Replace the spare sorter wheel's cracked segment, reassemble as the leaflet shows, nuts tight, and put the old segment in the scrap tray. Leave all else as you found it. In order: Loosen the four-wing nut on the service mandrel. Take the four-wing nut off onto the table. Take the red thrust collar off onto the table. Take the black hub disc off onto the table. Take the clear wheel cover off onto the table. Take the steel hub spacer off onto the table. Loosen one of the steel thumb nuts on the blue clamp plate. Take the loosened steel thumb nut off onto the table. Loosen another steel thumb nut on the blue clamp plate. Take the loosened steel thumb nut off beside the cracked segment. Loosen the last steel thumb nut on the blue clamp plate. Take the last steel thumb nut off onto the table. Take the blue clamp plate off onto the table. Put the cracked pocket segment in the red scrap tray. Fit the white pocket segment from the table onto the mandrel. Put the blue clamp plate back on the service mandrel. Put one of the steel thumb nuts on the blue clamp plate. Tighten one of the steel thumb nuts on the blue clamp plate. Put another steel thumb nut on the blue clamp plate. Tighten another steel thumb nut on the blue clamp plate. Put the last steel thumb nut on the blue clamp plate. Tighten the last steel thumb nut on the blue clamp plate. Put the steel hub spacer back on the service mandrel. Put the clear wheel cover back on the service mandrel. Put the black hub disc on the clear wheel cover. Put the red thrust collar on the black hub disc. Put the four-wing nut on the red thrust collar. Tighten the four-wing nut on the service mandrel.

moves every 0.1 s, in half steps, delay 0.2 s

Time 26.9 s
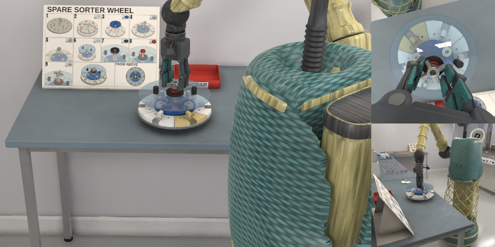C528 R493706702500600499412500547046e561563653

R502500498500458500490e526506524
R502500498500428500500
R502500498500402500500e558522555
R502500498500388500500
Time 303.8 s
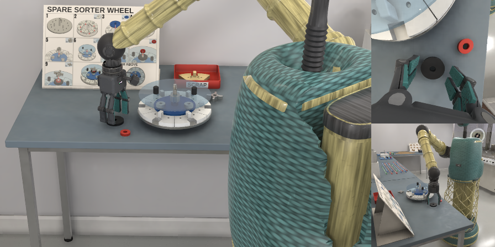C528 R444732693500600500455500411072e540605677

R500502500
R500500500502498500460
R500500500500498500460
R500500500500500500460
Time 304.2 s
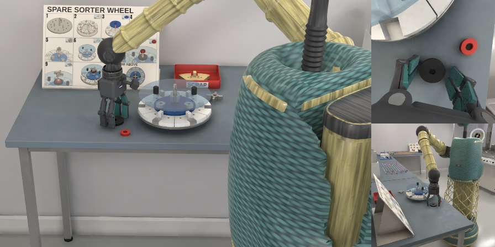C528 R444735692500600500455500411072e539606678

R500500502500502500460
R500500500500500500490
R500500500500500500490e504504504
R500500500500500500490e502504504
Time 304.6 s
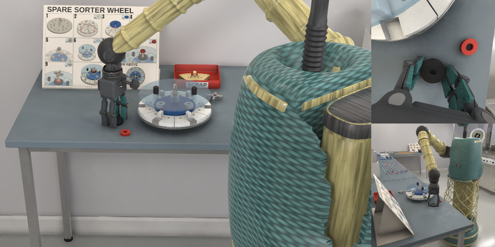C528 R444735692500600500455500410055e539606678

Re500502502
hold
hold
hold
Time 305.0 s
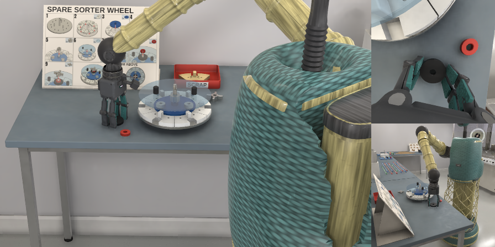C528 R444735693500600500456500410055e540606678

hold
hold
R500500498
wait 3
R500486500500498500500
R500468500500494500500
R500438500500484500500
R500416498500472500500e532468501
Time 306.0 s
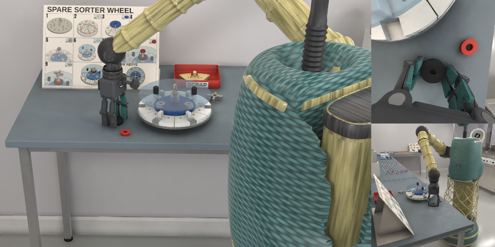C528 R444734692500600500456500410055e540606678

R502402500500464500500e540466503
R508400501500460498500e544466506
R526406506500456498500e557466511
R547418510498452500500
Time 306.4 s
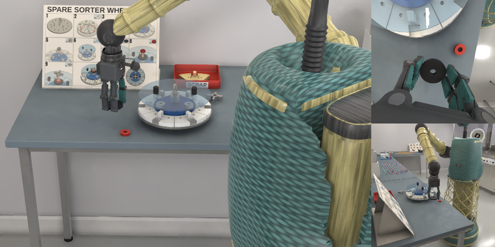C528 R444717692499600500474500403055e547599678

R573442516498452500500
R593468518498456498500
R599486518500458498500e600492530
R601496518500460498500
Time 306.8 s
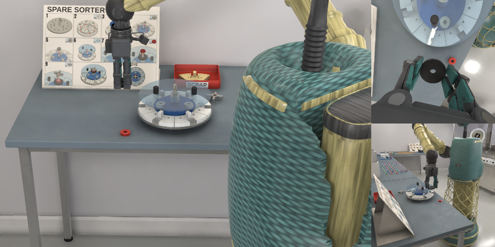C528 R454700694499600500508500400055e562592681

R603500521498462498500
R603502521498464498500e602506525
R591500518500466500500e594510522
R577502514500470500500
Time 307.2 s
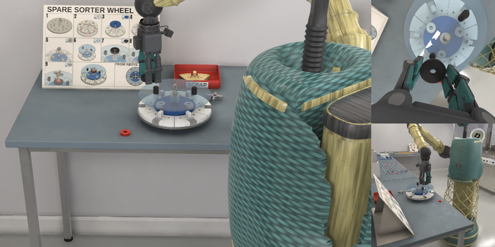C528 R476698699500600500538500407055e584590687

R549514508498478498500
R522526504498484498500
R504524500500492498500
R500514500
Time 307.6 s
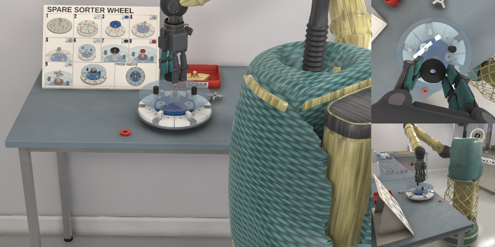C528 R492699702499600500557500418055e601592691

R500504498
hold
hold
hold
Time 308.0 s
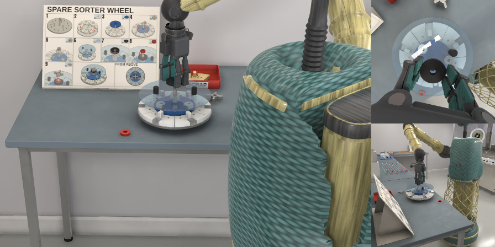C528 R493703702500600500560500420055e600594692

R498500500
hold
hold
hold
R502506500
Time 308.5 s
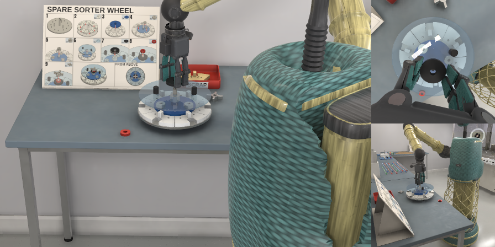C528 R493703702500600500560500420055e600594692

R502512500
R500518500
R500522500
R500528500e495516510
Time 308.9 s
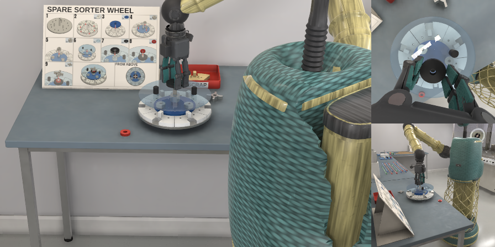C528 R493705702500600500560500420055e600594692

R500530500e495518510
R500528500
R500520498
R498510498
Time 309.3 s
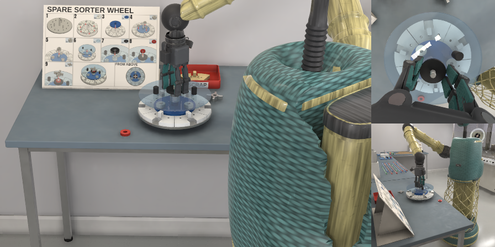C528 R493711702500600500560500420055e598597694

hold
hold
R500504500500500500517
R498504498
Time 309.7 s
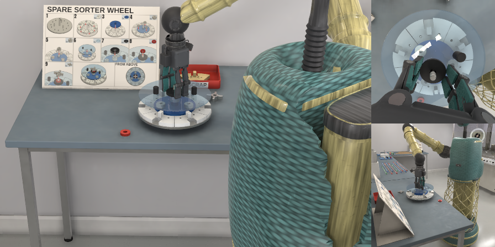C528 R493713702500600500560500420055e598598694

hold
R500500500
hold
hold
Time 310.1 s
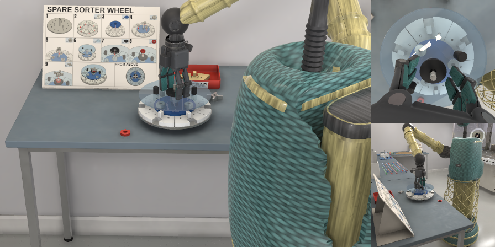C528 R493713702500600500560500420072e597598694

R500500500
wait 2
R500484500500498500500
R498464500500496500500
R496438496500490500500e517482491
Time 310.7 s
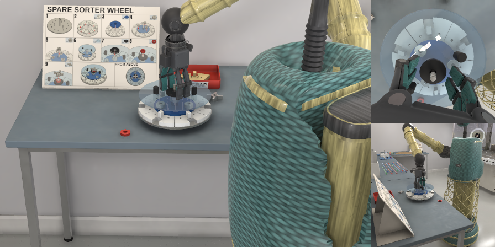C528 R493713702500600500560500420072e597598694

R489426489500484500475e515480489
R466444473500482500500e485484489
R440472455500482498500e449490490
R421492441500480498500
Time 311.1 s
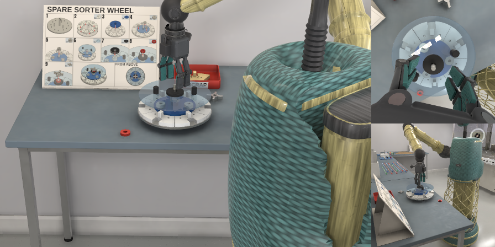C528 R492702701500600500566501425071e601594692

R413498435500480500500
R413500433500480500500e415504487
R415502433498480500500
R415514437498478502500
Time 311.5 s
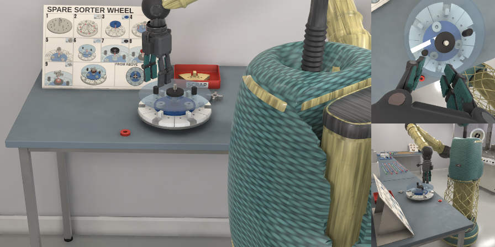C528 R477698690500600500576500435047e586592689

R421532439500476502500e419522487
R440560453500474502500e430538498
R464588471500476502500e445550507
R485602489500478502500e461556515
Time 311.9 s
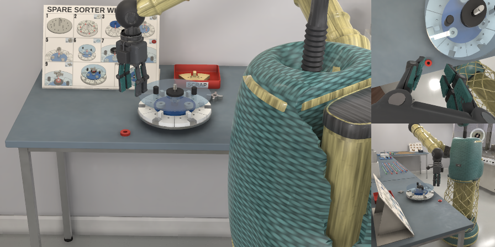C528 R459701676501600500586500448047e568595686

R498600498500480502500e472554518
R502580500500486502500e481544514
R502554498e487530509
R502530498500498500500
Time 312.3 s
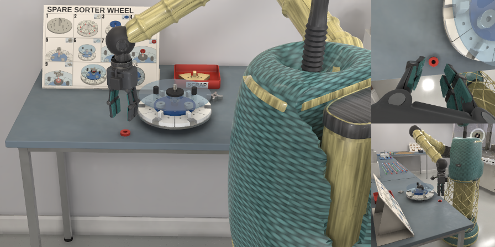C528 R454721673500600500593500464047e558606688

R502514500
R502506502
hold
R500500500
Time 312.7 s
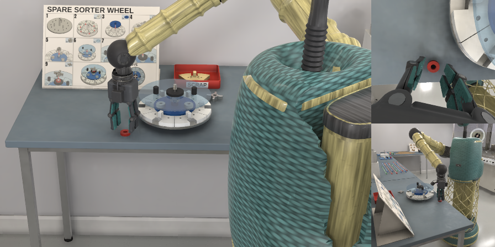C528 R454729673500600500594500466047e556611689

hold
hold
R500510500
R502520500
R502524500
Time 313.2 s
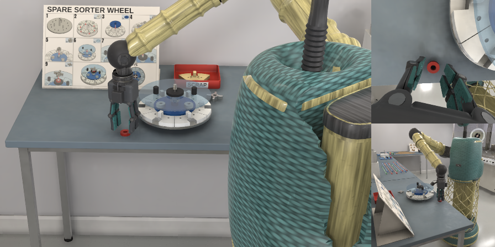C528 R454729673500600500594500466047e556611689

R500520500
R500512500
hold
hold
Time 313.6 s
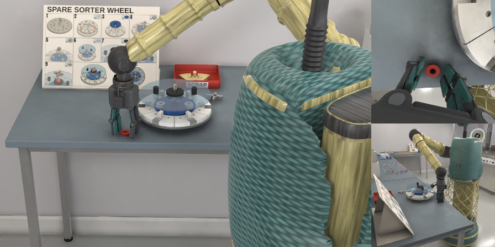C528 R455734673500600500594500466047e554613690

R500500498500500500460
R500500498500500500460
R500500500500500500460
R500500500500500500471
hold
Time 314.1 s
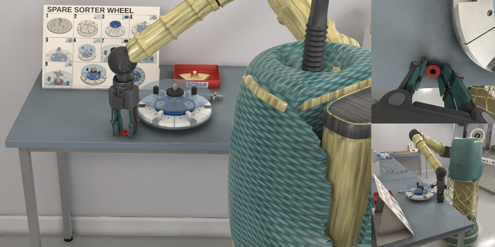C528 R455734673500600500594500466029e554613690

hold
R500482500
R500460500500496500500e514484499
R500428500500488500500e526472498
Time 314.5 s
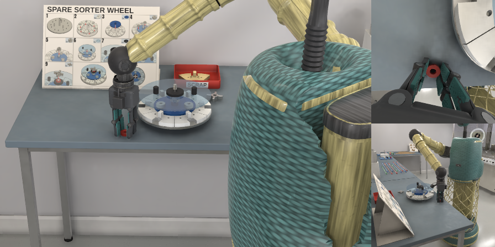C528 R455734673500600500594500466028e554613690

R502406500500482500500e532462497
R504390504500478500500e539456495
R511392509500476500500e544460498
R534406527500474500500e564470507
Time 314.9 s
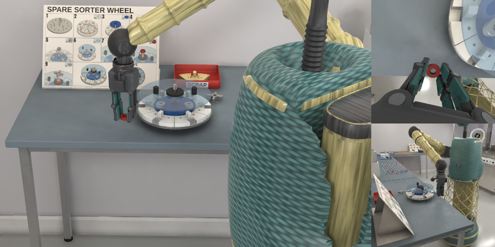C528 R455717673500600500597500476028e560607689

R558426545500472498500e581482517
R577458559498474498500e592496524
R585484565498476498500e594508526
R591496570500478498500e598514526
